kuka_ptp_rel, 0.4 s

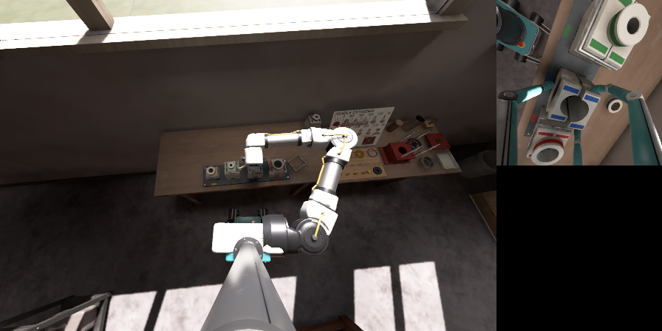R joints 95 30 -100 122 -106 83 -88, 411 -25 122, 25 0 -97, 97 1 25, 98, tips 0 -65 200, 36 15 200, -57 28 204. Torso joints 404. Base. Camera 45 -5 1063, 36 1 -93, 1 -100 0

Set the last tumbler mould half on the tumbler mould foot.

PTP_REL {A1 -0.78, A2 -0.12, A3 -0.62, A4 0.11, A5 -1.15, A6 -0.40, A7 0.49}
GRIP(83.8)
